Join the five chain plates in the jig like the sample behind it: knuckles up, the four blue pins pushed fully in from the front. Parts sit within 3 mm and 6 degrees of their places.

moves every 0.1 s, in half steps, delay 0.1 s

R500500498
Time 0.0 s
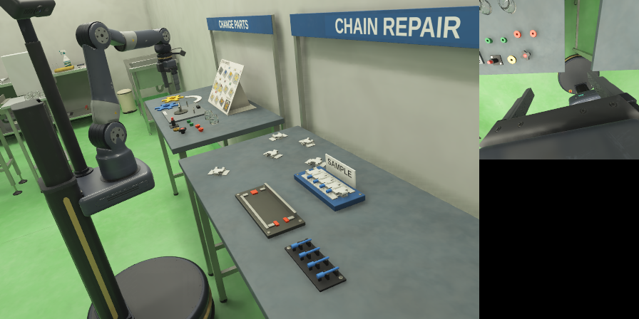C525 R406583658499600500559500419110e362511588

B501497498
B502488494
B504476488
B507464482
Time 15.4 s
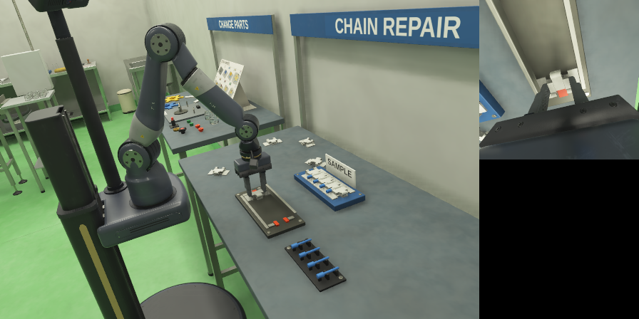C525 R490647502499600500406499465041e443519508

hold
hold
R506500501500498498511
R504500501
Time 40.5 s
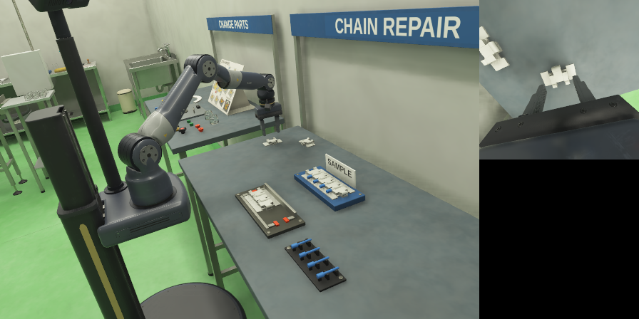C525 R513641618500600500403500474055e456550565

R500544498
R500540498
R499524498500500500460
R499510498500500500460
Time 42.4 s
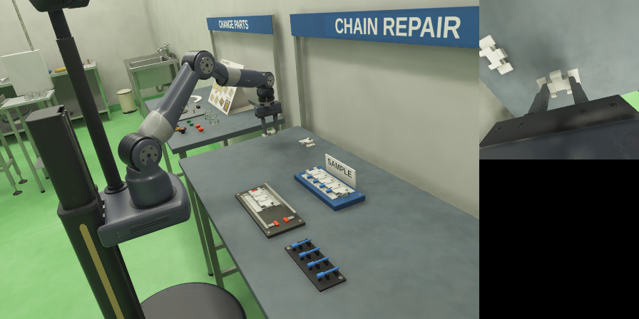C525 R513636613500600500404500473041e454544561

R489482371
R489494371500498500500
R489498370500496500500
R487498371
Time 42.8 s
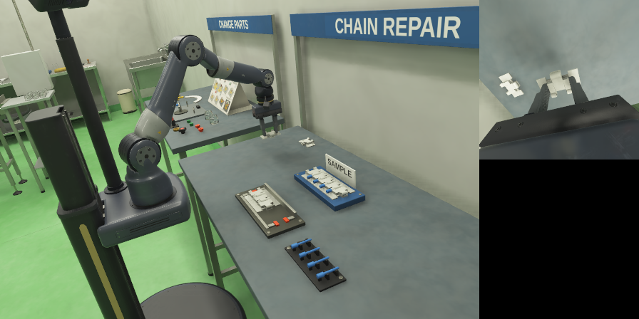C525 R510630590501600501404501472041e449530545

R487498371498498501500
R487498369498498501500
R488498367498498500500
R489498370500498500500
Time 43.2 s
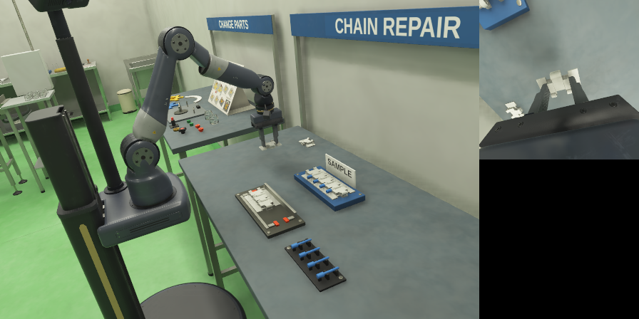C525 R507630558500600501405500470041e444522532

R489498370500496500500
R489498371
R487498369498498500500
R490500368498498500500
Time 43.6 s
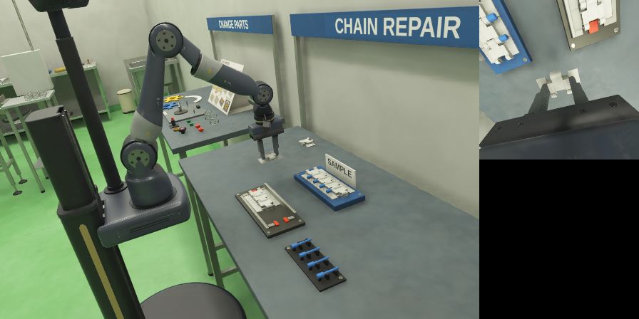C525 R505630530501600502405501468041e440518519

R489500370498498500500
R489500370
R489500370500496500500
R489504370
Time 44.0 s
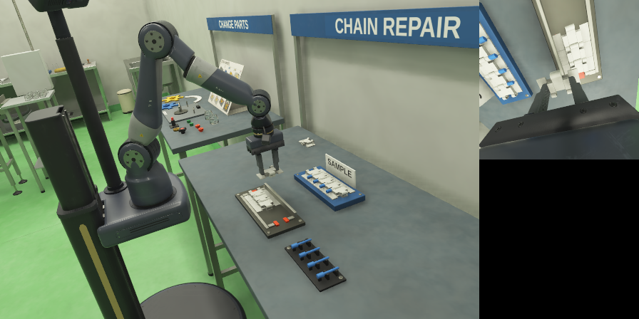C525 R502630505501600502406501467041e438517509

R489520380498498501500
R491536397
R496546433
R500546467
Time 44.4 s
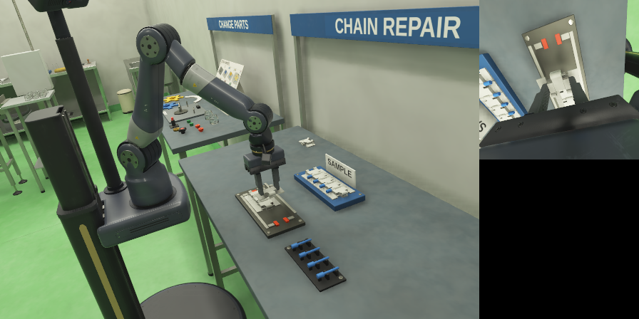C525 R500633479501600502406501465041e441520498

R500528490
hold
hold
hold
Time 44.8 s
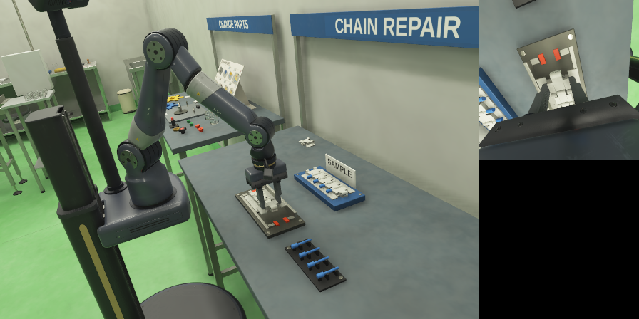C525 R499641472501600501406501465041e445522494

hold
R500500502
R499500504
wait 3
R502508500500498498500
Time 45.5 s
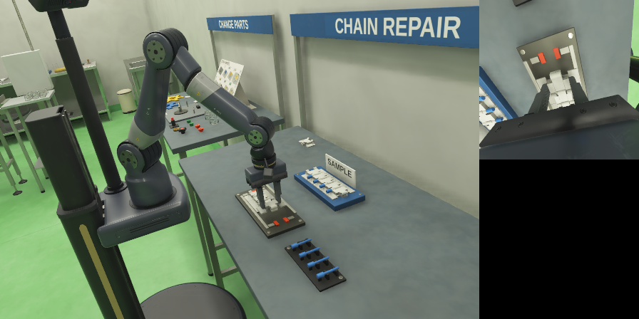C525 R499641473501600501406501465041e445522495

R504518501
R501524502
R503522503498500500500
R501518504
